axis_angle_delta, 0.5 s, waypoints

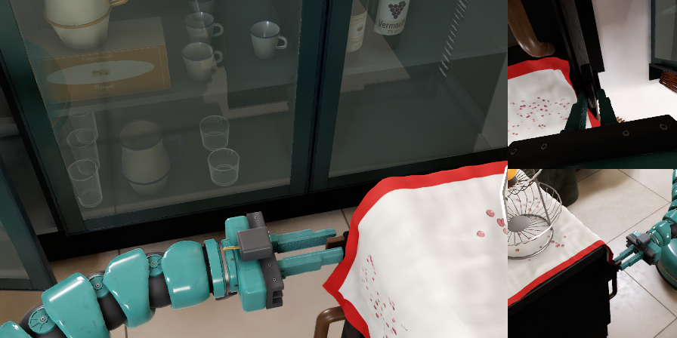R 709 36 665, 100 -9 0, 9 100 0, 19. Camera 488 -345 1259, 21 65 -73, 95 -31 0

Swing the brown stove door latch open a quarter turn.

position: -5.5 0.4 0.1; rotation: 0.99 -0.13 0.07 1.3; gripper: 5.9
